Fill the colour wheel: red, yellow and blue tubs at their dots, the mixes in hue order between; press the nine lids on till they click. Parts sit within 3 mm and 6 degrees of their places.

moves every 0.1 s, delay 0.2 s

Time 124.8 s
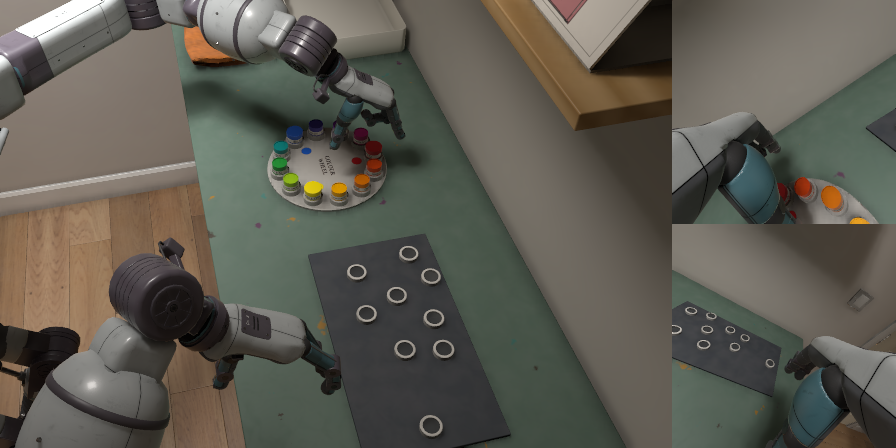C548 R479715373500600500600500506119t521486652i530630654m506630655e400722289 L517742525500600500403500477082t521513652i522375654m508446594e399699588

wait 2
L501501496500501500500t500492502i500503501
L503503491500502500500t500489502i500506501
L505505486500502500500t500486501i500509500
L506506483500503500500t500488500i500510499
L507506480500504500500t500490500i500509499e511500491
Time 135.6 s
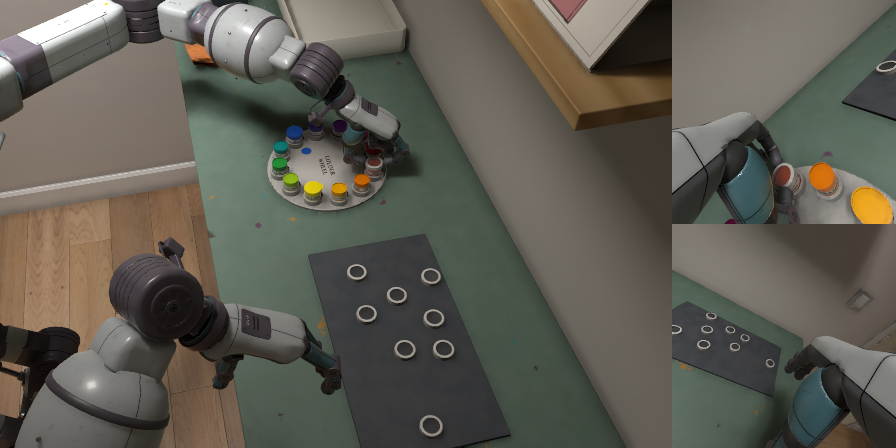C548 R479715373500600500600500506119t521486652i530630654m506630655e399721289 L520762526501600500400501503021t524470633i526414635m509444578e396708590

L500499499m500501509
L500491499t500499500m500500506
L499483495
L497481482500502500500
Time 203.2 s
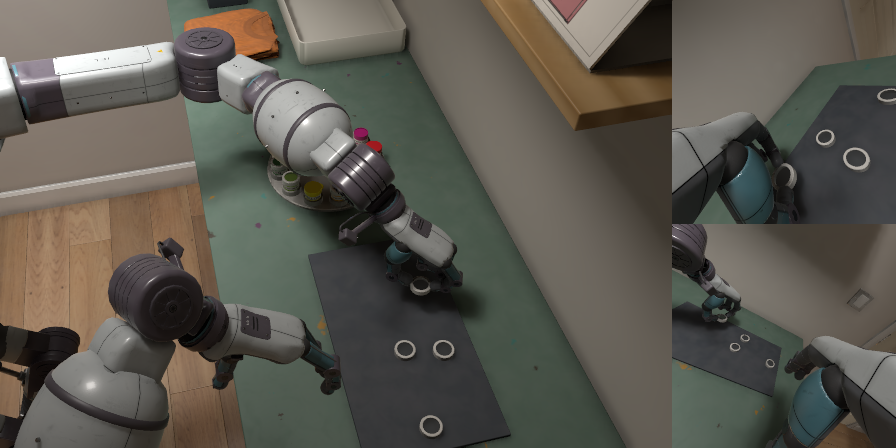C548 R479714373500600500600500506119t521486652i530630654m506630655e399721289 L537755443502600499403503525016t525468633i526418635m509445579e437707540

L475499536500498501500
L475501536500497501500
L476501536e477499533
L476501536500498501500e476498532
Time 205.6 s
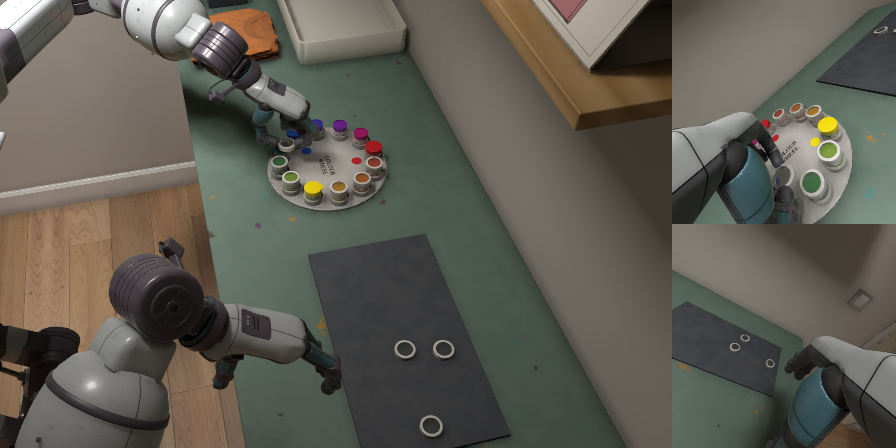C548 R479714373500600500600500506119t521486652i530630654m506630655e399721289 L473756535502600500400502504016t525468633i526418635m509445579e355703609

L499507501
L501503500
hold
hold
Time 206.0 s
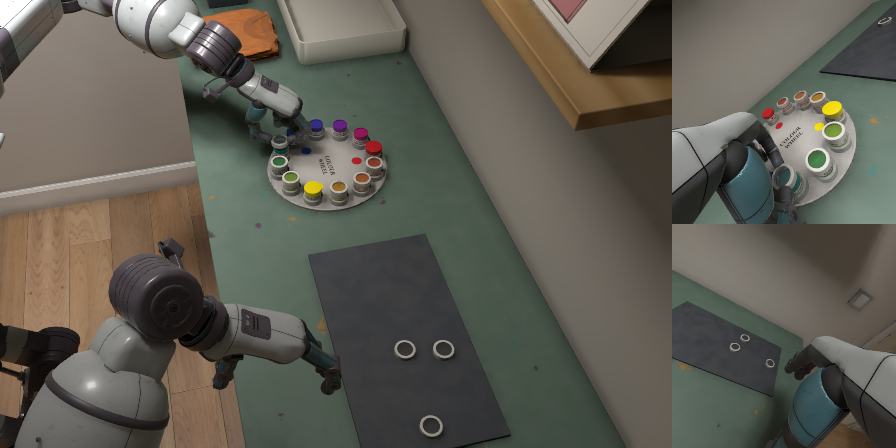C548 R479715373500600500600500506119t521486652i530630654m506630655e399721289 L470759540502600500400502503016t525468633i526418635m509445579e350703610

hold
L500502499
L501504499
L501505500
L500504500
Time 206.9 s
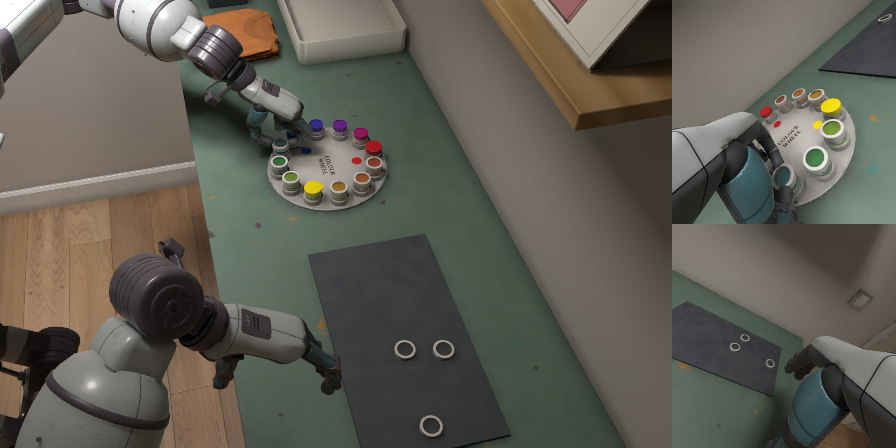C548 R479714373500600500600500506119t521486652i530630654m506630655e399721289 L471761540501600500400501503016t525468633i526418635m509445579e350703610

L500502500
L500503500t500493497i501510496
L500503500t500497499i500504499
Lt500501500i501500500
Li501500500
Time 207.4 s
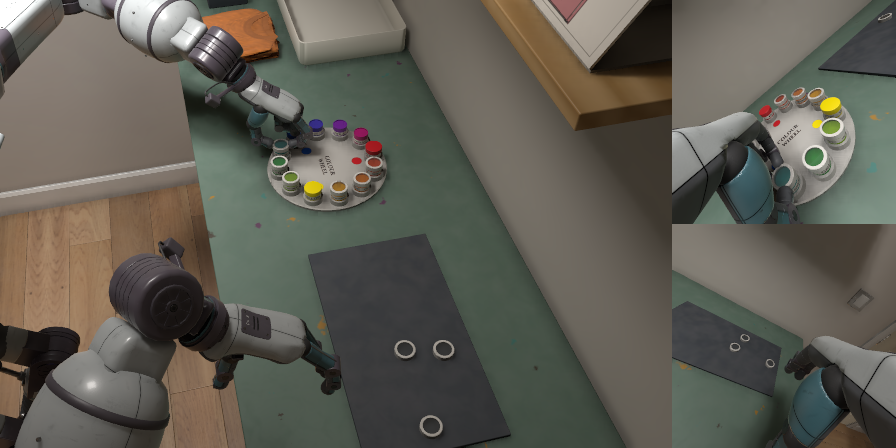C548 R479714373500600500600500506119t521486652i530630654m506630655e399721289 L471762540501600500400501503016t525468634i526418635m509445579e350703610

Lt500501500i500500499
Lt500501500i499500500
Lt500504500i499497499
Lt500508501i499492500m500501504
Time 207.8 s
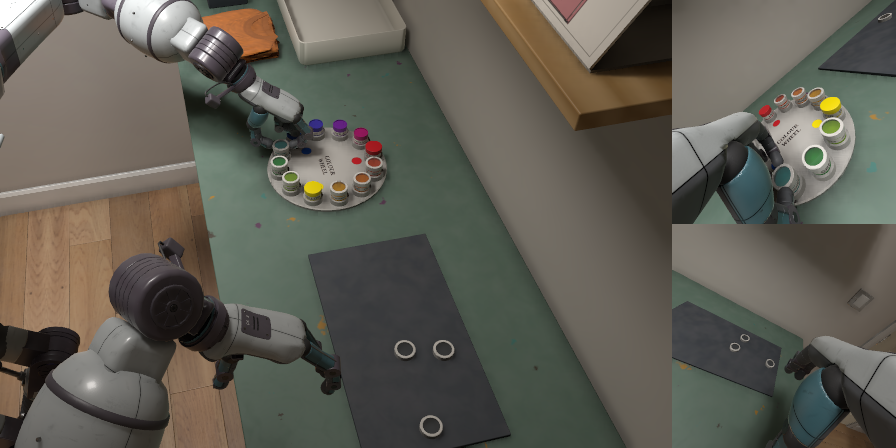C548 R479715373500600500600500506119t521486652i530630654m506630655e399721289 L471762540501600500400501503019t525470634i526416636m509445579e350703610

Lt500507499i499492499m500500507
Lt500502499i500496500m500500507
L500498500t500498499m500500508
L501490498i500501500m500500506
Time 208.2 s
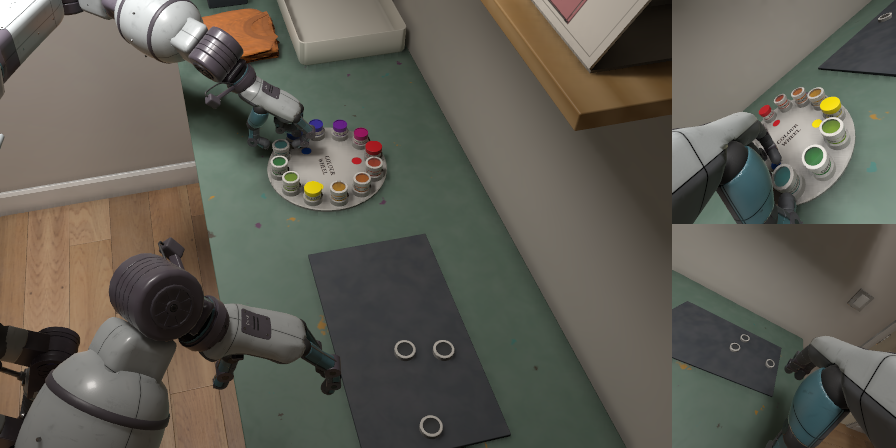C548 R479715373500600500600500506119t521486652i530630654m506630655e399721289 L471762540501600500400501503030t525477634i525408635m509445584e350703610

L503481494500501499500m500500505
L509480481500504500500
L516485466500505500500e533497492
L522491456500506500500
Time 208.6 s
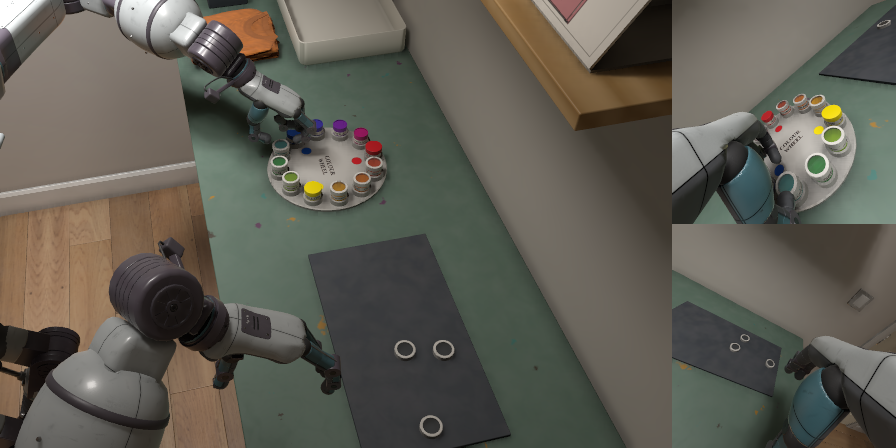C548 R479714373500600500600500506119t521486652i530630654m506630655e399721289 L472757538502600500400502504027t524475633i525409635m509445592e351703610

L525496451500507500500
L525499450500507500500
L524500450500506500500e547502480
L524500450500507500500e547501477
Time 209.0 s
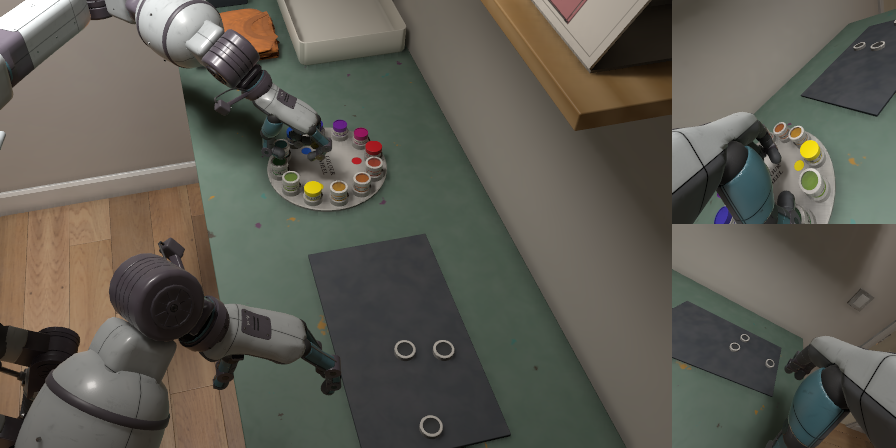C548 R480715373500600500600500506119t521486652i530630654m506630655e399721289 L481753518502600500401502514027t524475633i525409635m509445592e368703605

L524499449500507499500e546503474
L524500450500507499500e544503473
L524500450500507499500e542502471
L524500450500507500500e541503469
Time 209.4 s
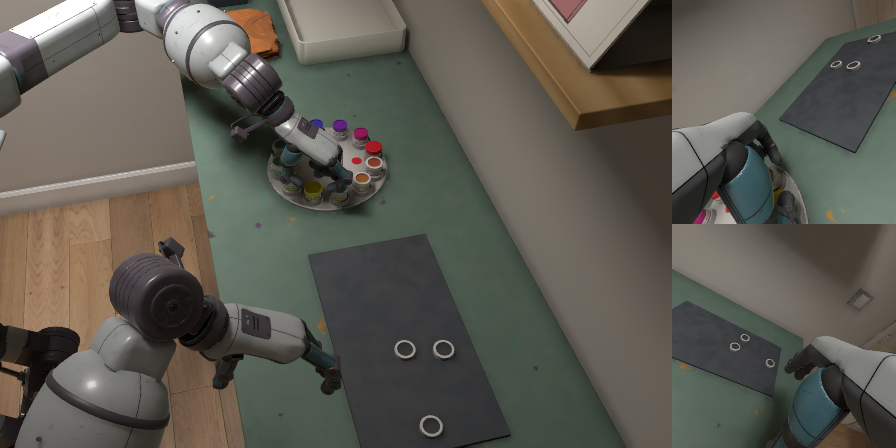C548 R479714373500600500600500506119t521486652i530630654m506630655e399721289 L491753497501600500403501524027t524475633i525409635m509445592e389705595

L524499450499506499500e539502467
L524501450500506499500e537502466
L524500450500507499500e536501463
L524500450500507500500e533501463
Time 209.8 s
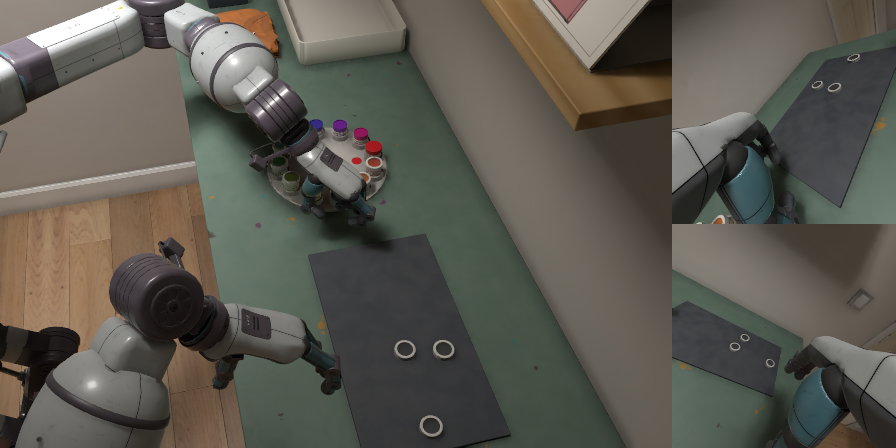C548 R479715373500600500600501506119t521486652i530630654m506630655e400722289 L502753475501600499406501533027t524475633i525409635m509445592e408705581

L524500451499507499500e532501460
L524500450499507499500e530502459
L525499450500507499500e529501456
L525499450500506499500e526501456
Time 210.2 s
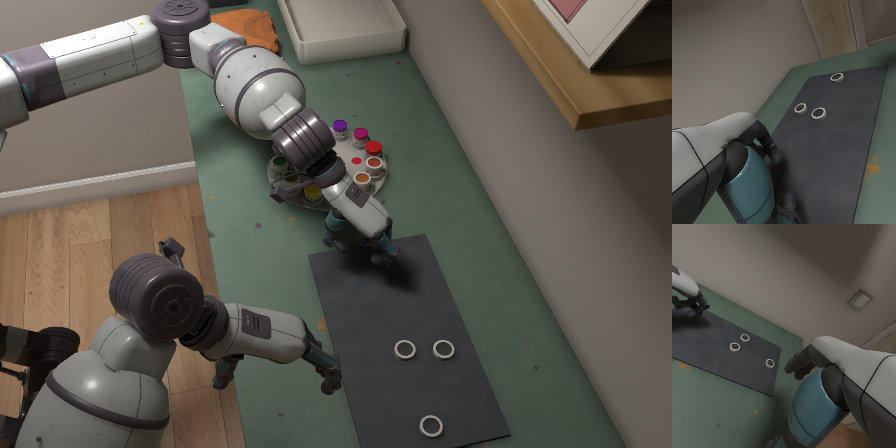C548 R479714373500600500600500506119t521486652i530630654m506630655e400721289 L512753453501600499410501543027t524475633i525409635m509445592e423705564

L524500451499506499500e524501455
L524504451499507499500e521502455
L523508453500507499500
L519515462500506499500
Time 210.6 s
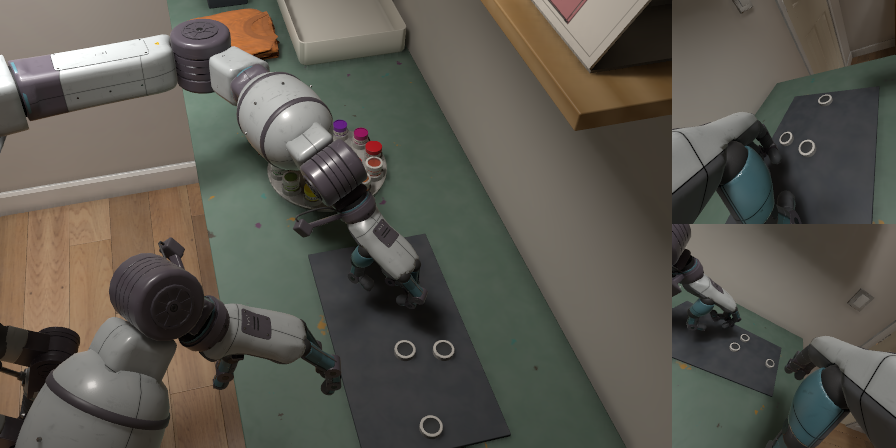C548 R479715373500600500600501506119t521486652i530630654m506630655e400721289 L523754431500600499415501552027t524475633i525409635m509445592e435706544

L514520473499504499500
L508520486499503498500
L503516496
L501509501
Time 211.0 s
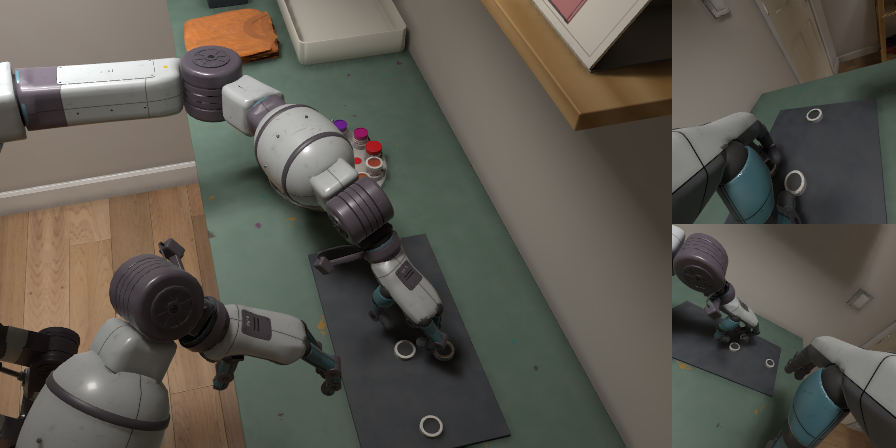C548 R480715373500600500600500506119t521486652i530630654m506630655e400721289 L530760416500600499419501559027t524475633i525409635m509445592e441709526

hold
L500501501500500500500
hold
hold
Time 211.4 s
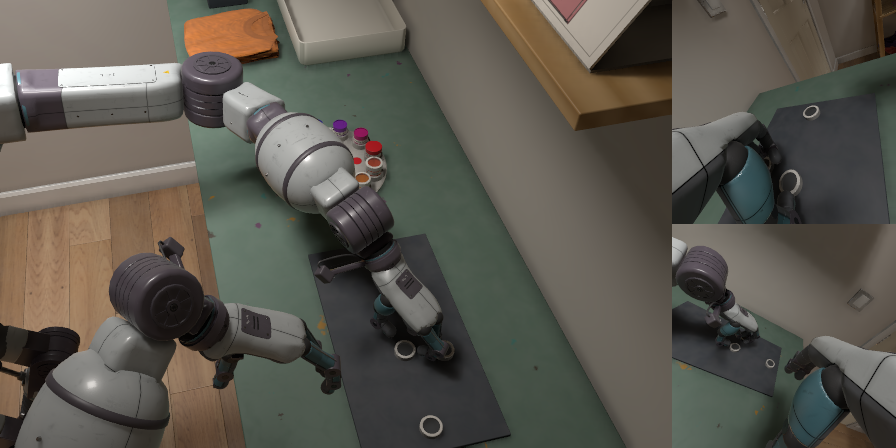C548 R479714373500600500600500506119t521486652i530630654m506630655e400721289 L531764416502600499420502560027t524475633i525409635m509445592e441712525

hold
L500505500
L500510500
L500513500e500504499
L501512500e500503499
L500511499e500504499
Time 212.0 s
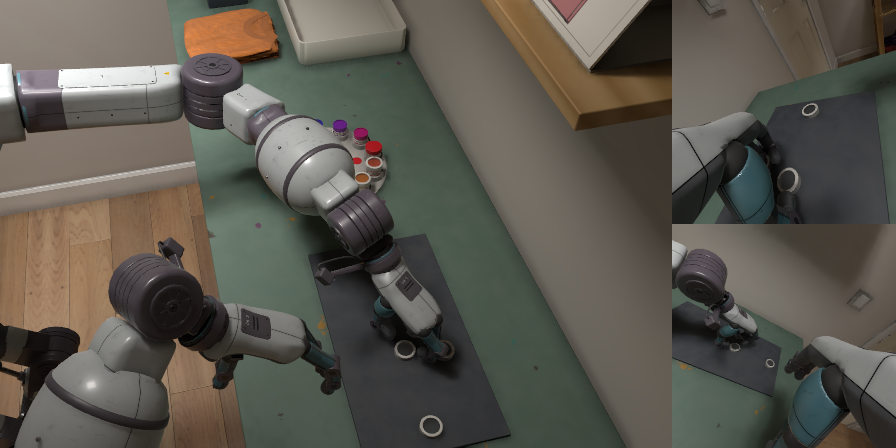C548 R479714373500600500600500506119t521486652i530630654m506630655e399721289 L531766416501600499420502560027t524475633i525409635m509445592e441713525

L500511500
L499508500
Lt499497501i500503501
Lt500496501i501504501
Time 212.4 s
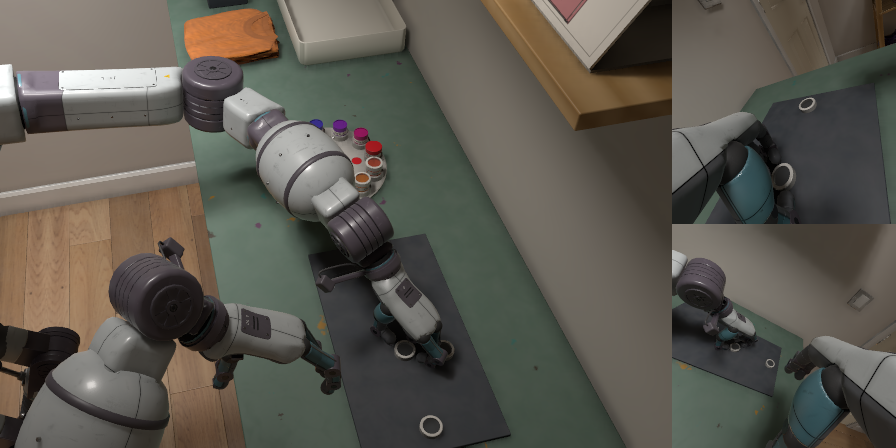C548 R479714373500600500600500506119t521486652i530630654m506630655e400722289 L531770416502600499420502559027t524475633i525409634m509445592e441714525

hold
Lt500495500i501505500
Li500505500
hold
Lt500496500i500505500
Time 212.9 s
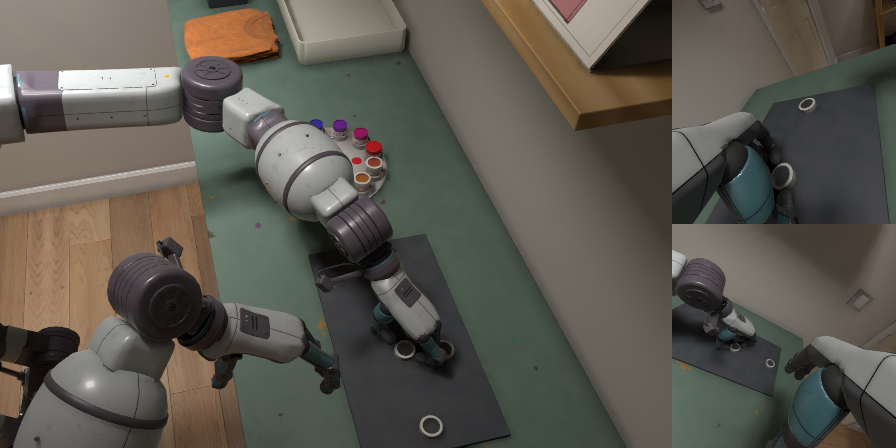C548 R479714373500600500600500506119t521486652i530630654m506630655e399722289 L531770416502600498420502559024t524473633i525411635m509445592e441715525

L500508500
Lt500496500
Li500504500
Lt500496500
Li500504501
Lt500496501i500504501
Lt500499500i500501500
Lt501494498i501506498m500500497
Lt502489497i502510496m500501496
Lt502488497i502511496
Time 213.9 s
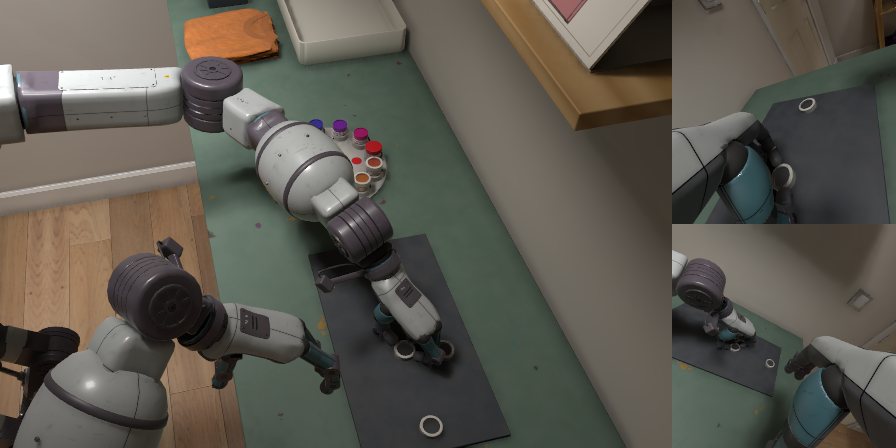C548 R479714373500600500600500506119t521486652i530630654m506630655e399722289 L531770416502600498420502559019t524470633i525415635m509445592e441715525

Lt501488497i502511497m500500496
Lm500500496
Lm500500496
Lm500500496
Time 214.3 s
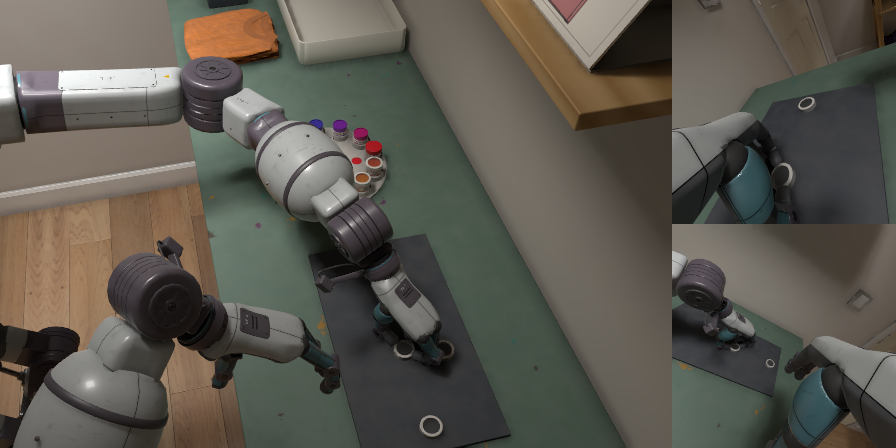C548 R479714373500600500600500506119t521486652i530630654m506630655e400722289 L531770416501600499420502559016t524468632i526417634m509446587e441715525

hold
Lm500500496
hold
Lm500499497
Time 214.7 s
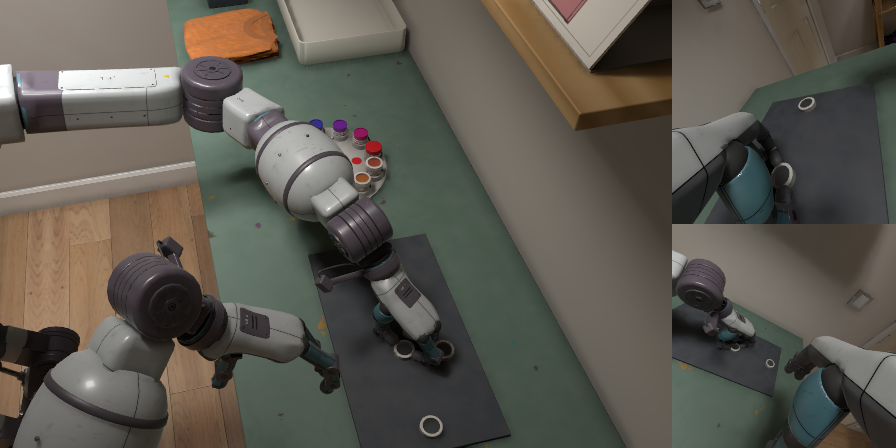C548 R479714373500600500600500506119t521486652i530630654m506630655e400722289 L530770416502600499420502559016t524468632i526417634m509446583e441715525

hold
hold
L501498499
L501487500
L499475504
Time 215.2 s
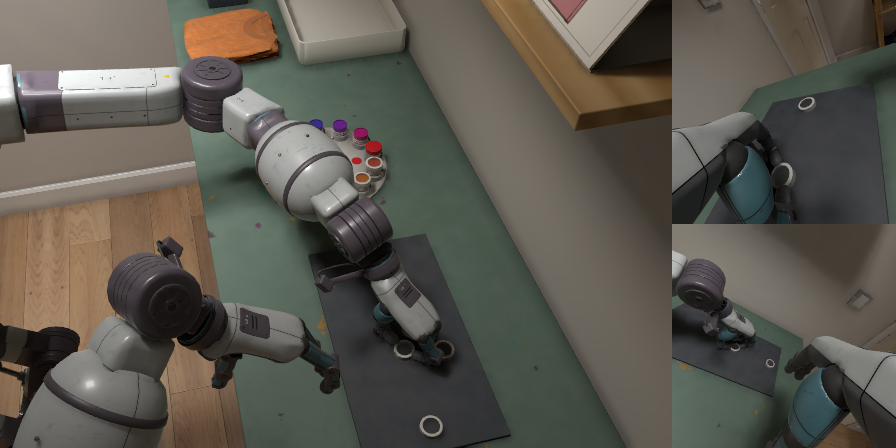C548 R479714373500600500600500506119t521486652i530630654m506630655e400722289 L530770416501600499420502559016t524468633i526417634m509445579e441715525

L496469510500501500500e498483512
L493472523e494485522
L490479534500502500500e489490533
L489488542e486496538
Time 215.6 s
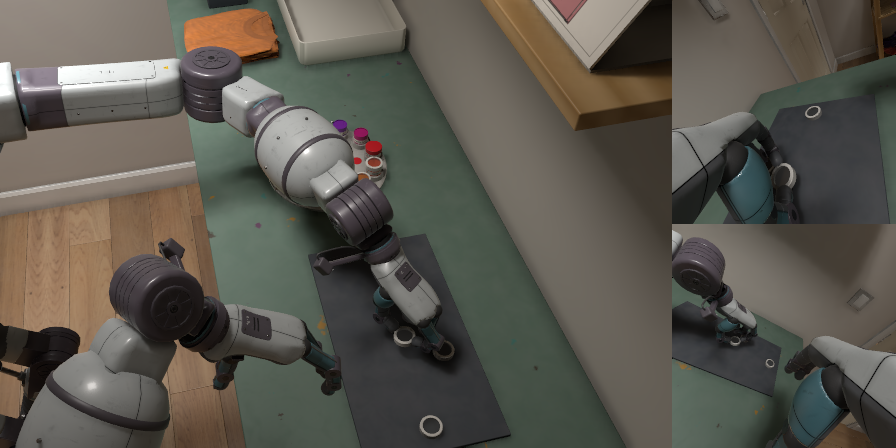C548 R479714373500600500600500506119t521486652i530630654m506630655e400722289 L530760419502600499420502560016t524467633i526417635m509445579e441710527

L488495544500501501500e484500538
L488499544500501501500e482501538
L487500544500502501500e481501537
L487501544500502501500e480501535
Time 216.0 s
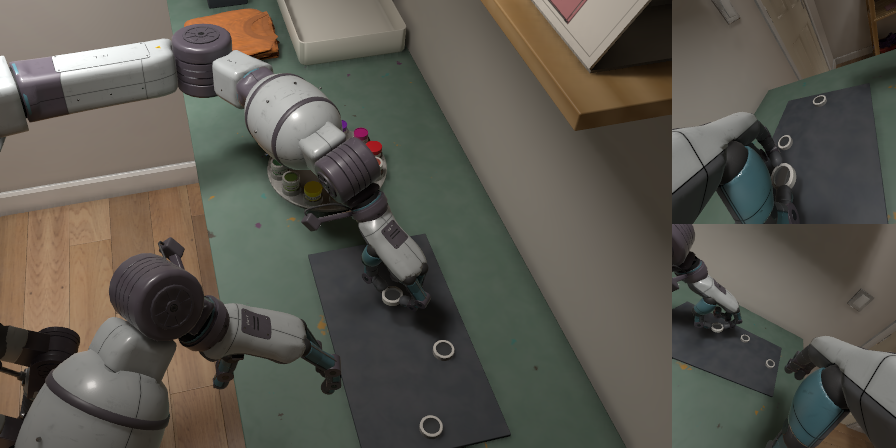C548 R480714373500600500600500506119t521486652i530630654m506630655e399721289 L525755437502600499421502562016t524467633i526417635m509445579e435708543

L488500544500502501500e478501535
L488500544e477500534
L487501544500501501500
L488500544500502501500
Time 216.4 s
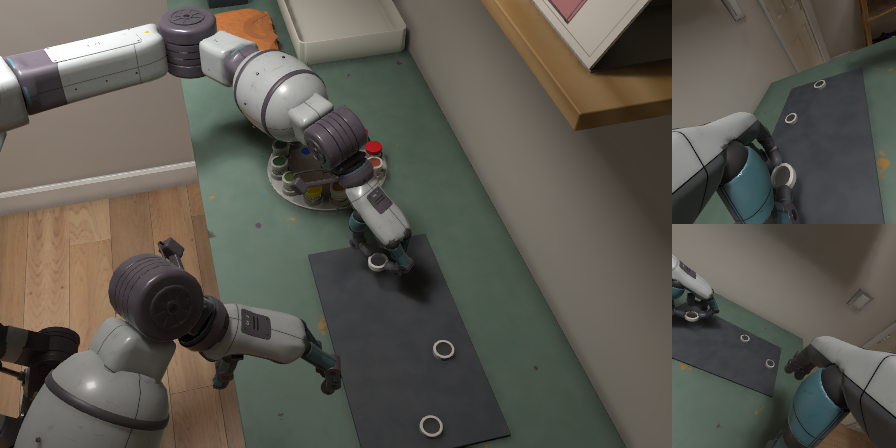C548 R479715373500600500600500506119t521486652i530630654m506630655e399721289 L519755455502600499423502564016t524467633i526417635m509445579e426708559

L488501544
L487501543500501501500e474500528
L487500544500502501500e474497527
L488499544e473498526
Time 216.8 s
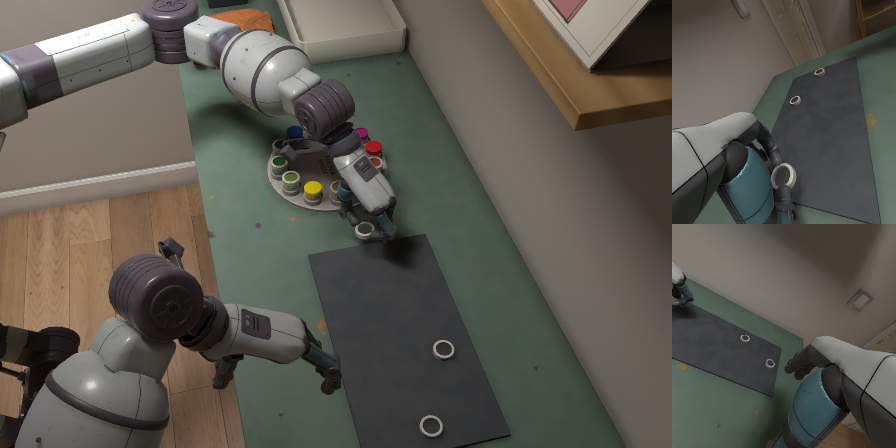C548 R479714373500600500600500506119t521486652i530630654m506630655e399722289 L514755475502600499424502565016t524467633i526417635m509445579e415709573

L488501544500501501500e473500524
L488501543500501501500e473500522
L487500544500502501500e473499521
L487500544e473499520
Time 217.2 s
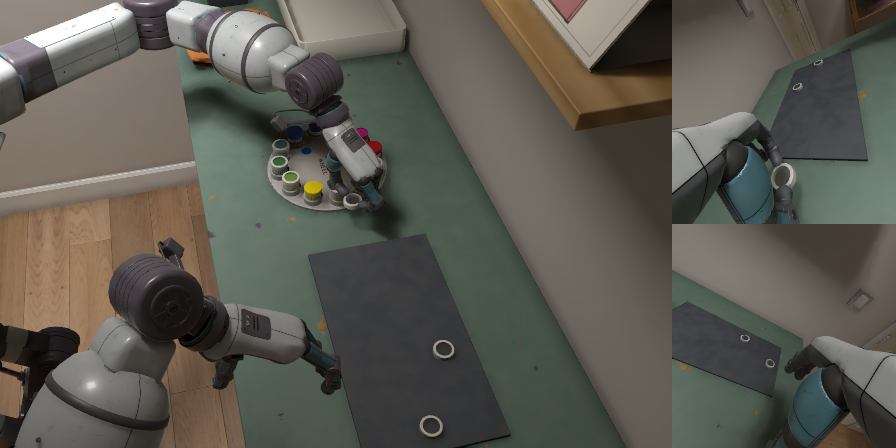C548 R479714373500600500600500506119t521486652i530630654m506630655e399721289 L508755494502600498426502567016t524467633i526417635m509445579e404709584

L488500544500501500500e474499518
L488500543500502500500e473500517
L487500544e473500516
L487501544500501501500e475499514
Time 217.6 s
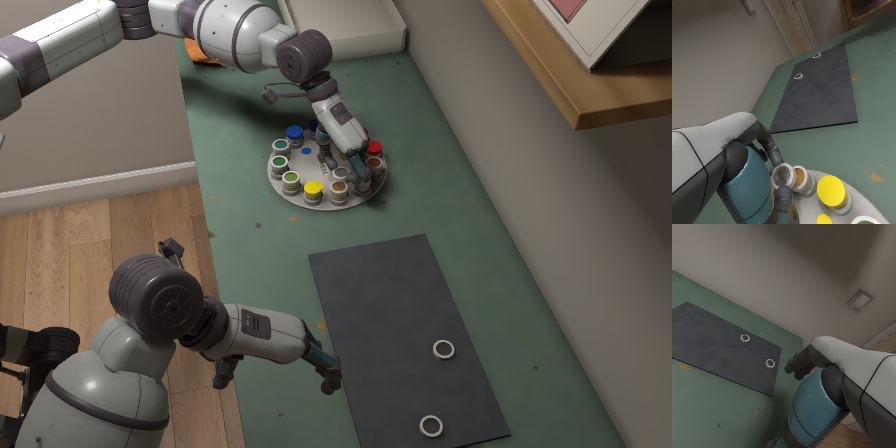C548 R479714373500600500600500506119t521486652i530630654m506630655e399721289 L503754512502600498427503569016t524467633i526417635m509445579e391708593

L488501544500501501500e476497513
L488500543501502501500
L488500543
L488501544500501500500
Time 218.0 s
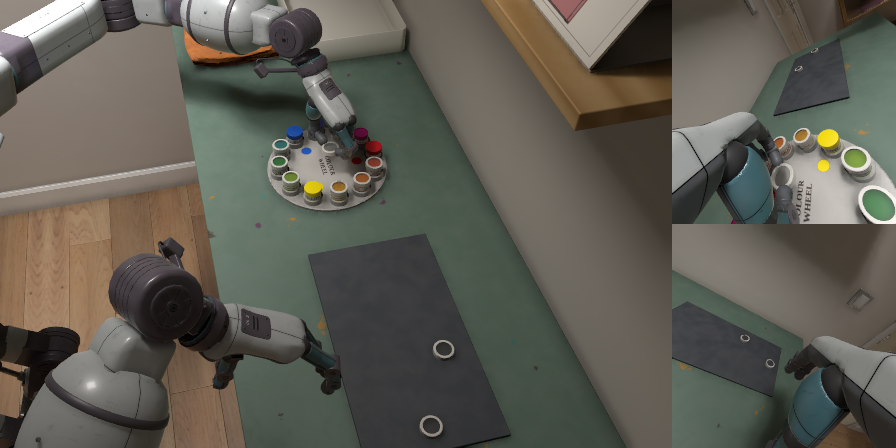C548 R479715373500600500600500506119t521486652i530630654m506630655e399721289 L497755532502600498429502570016t524467633i526417635m509445579e379708600

L487502543500501500500
L488503539500502500500e482498507
L491506533e487497505
L495508521t502487496i502512496m500499499
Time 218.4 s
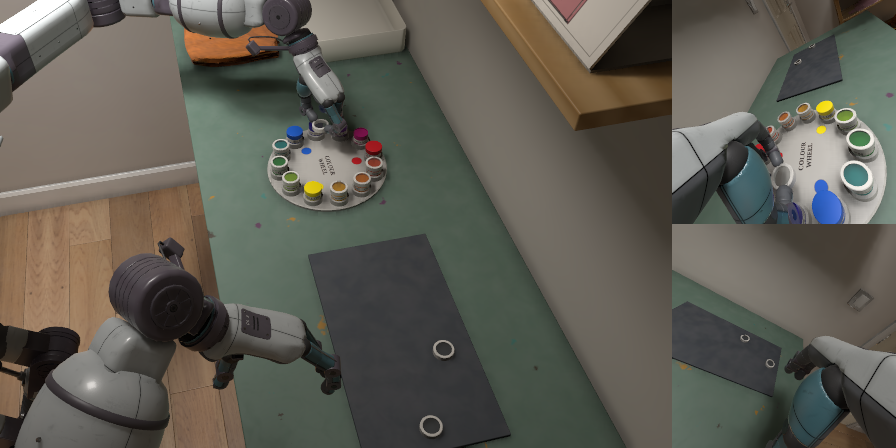C548 R479714373500600500600500506119t521486652i530630654m506630655e400722289 L492755550502600498430502572016t524467633i526417635m509445579e369708604

L498510509
L499507502
L500503500
hold
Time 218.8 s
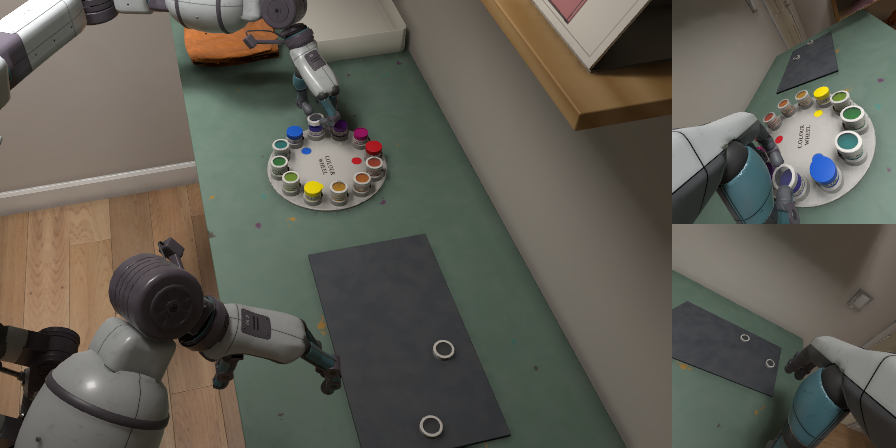C548 R479714373500600500600500506119t521486652i530630654m506630655e399721289 L490759558502600498431503572016t525467634i527418635m509444578e364708606

L500500499
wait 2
L501500499503500505500
L502500499506500509500
L503500498507500510500
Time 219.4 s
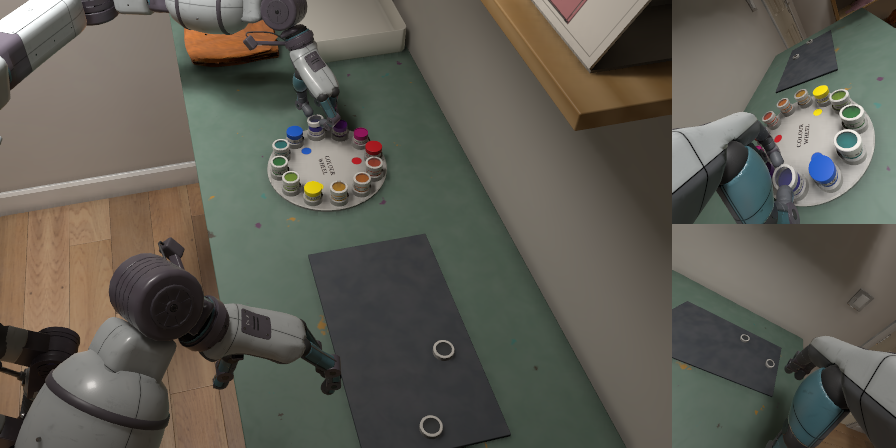C548 R479715373500600500600500506119t521486652i530630654m506630655e399721289 L490759558502600498431502572016t525467634i527418635m509444578e364708606

L502499498507500509500
L501499499505500506500
hold
hold
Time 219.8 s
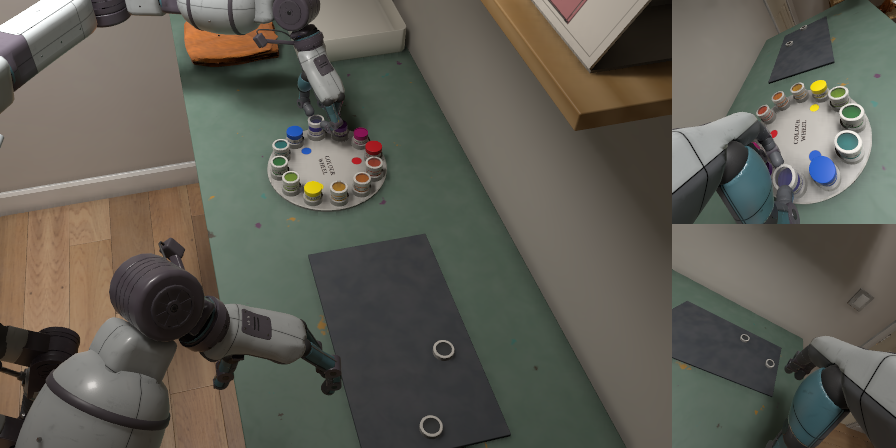C548 R480715373500600500600500506119t521486652i530630654m506630655e399721289 L490759557488599507432487572016t525467634i527418635m509444578e373707603

hold
hold
hold
L500501499
hold
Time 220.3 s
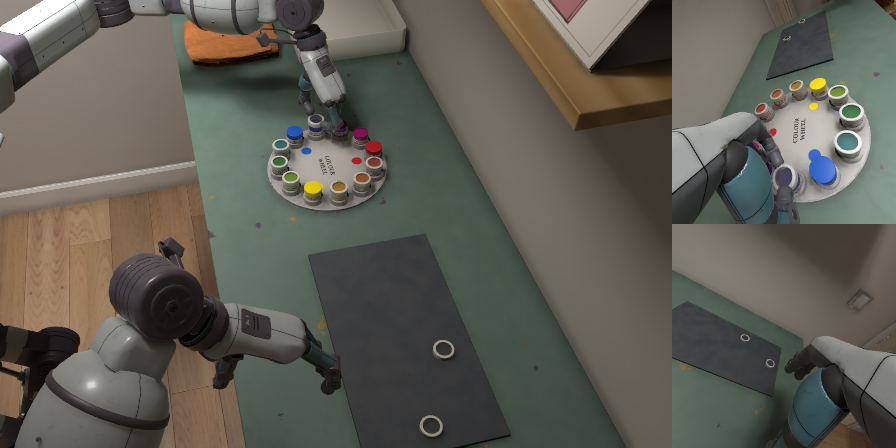C548 R479715373500600500600500506119t521486652i530630654m506630655e399721289 L490759558486599509432484572016t525467634i527418635m509444578e374707602

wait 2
L500501500
L500503500
L500504500
L500504500
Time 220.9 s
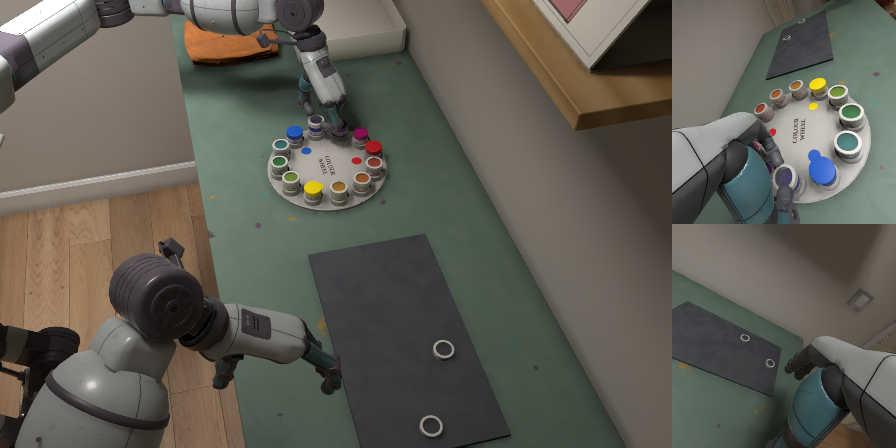C548 R479715373500600500600500506119t521486652i530630654m506630655e399721289 L490759557487599509432484572016t525467634i527418635m509444578e374707602

L500504500
hold
hold
L500502500
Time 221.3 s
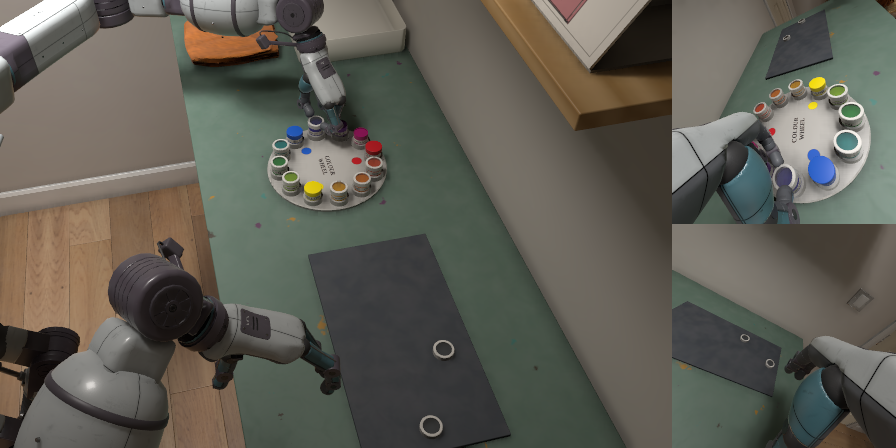C548 R479714373500600500600500506119t521486652i530630654m506630655e399721289 L490760557487599509432484572016t525467634i527418635m509444578e374707602

L500500500
L500499500
hold
L500501500
L500503500
L500503500
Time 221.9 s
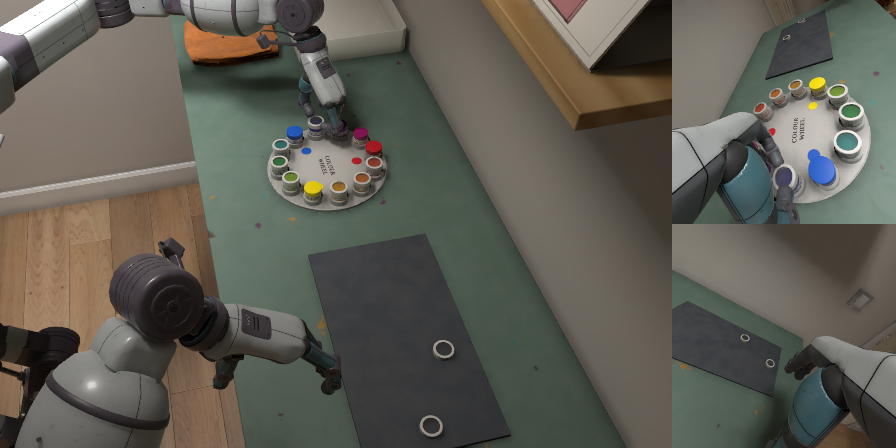C548 R479715373500600500600500506119t521486652i530630654m506630655e399721289 L490760557486599509432484572016t525467634i527418635m509444578e374707602

hold
hold
L500501501
L500499501
L500499500
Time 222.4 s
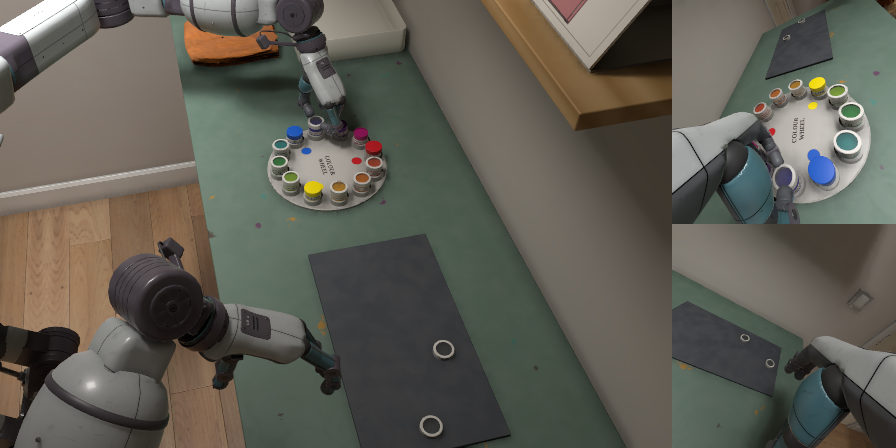C548 R479714373500600500600500506119t521486652i530630654m506630655e399721289 L490760557487599509432484572016t525467634i527418635m509444578e374707602

hold
L500501500
L500503500
L500503500
hold
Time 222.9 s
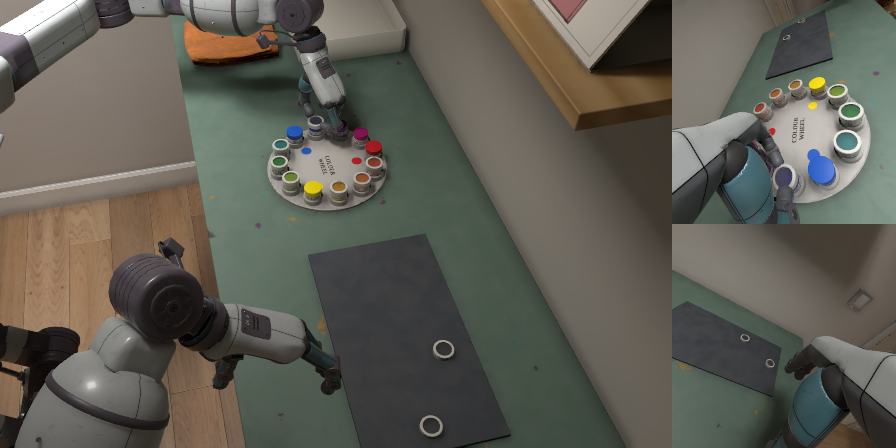C548 R479714373500600500600500506119t521486652i530630654m506630655e399721289 L490760557487599509432484572016t525467634i527418635m509444578e374707602

hold
L501501500
L500499500
L500499500
hold
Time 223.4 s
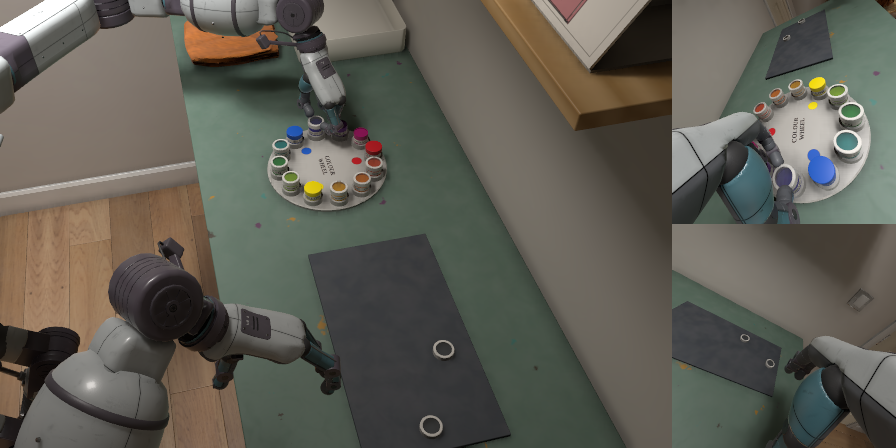C548 R479714373500600500600500506119t521486652i530630654m506630655e399721289 L490760557486599509432484572016t525467634i527418635m509444578e374707602

L500501500
L500503500t502487494i501511496
L500503500
Le501497500
hold
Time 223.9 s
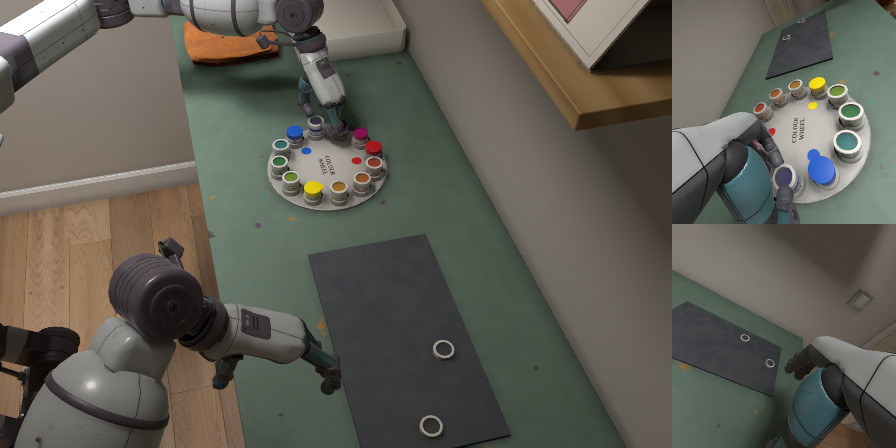C548 R479714373500600500600500506119t521486652i530630654m506630655e399721289 L490760557487599509432484572016t525467634i526418635m509444578e374707602

hold
L500501500
L500499500
hold
L500499501
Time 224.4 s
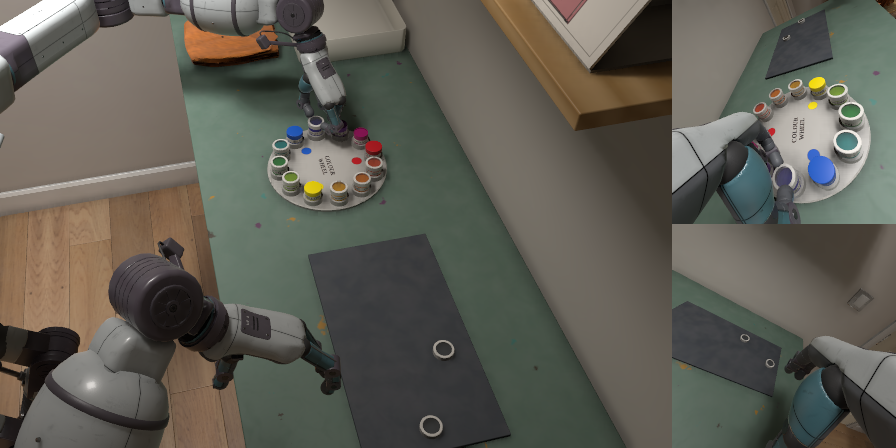C548 R479714373500600500600500506119t521486652i530630654m506630655e399721289 L490760557487599509432484572016t525467634i526418635m509444578e374707602

L500501501
L500503500
L500503500
L500502500
